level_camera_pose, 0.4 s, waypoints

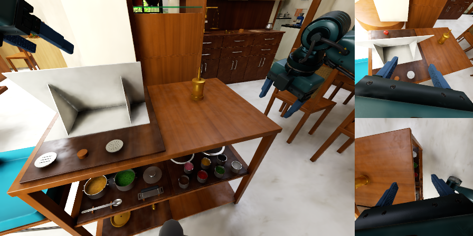R 308 244 395, 4 97 24, 42 20 -88, 88. L -272 67 335, 11 65 75, 99 -1 -14, 81. Base. Camera 441, 0 61 79, 100 0 0
R577561349504597524542520412088 L432517334511565575599499486081 B500500500

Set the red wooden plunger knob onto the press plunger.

B477573432
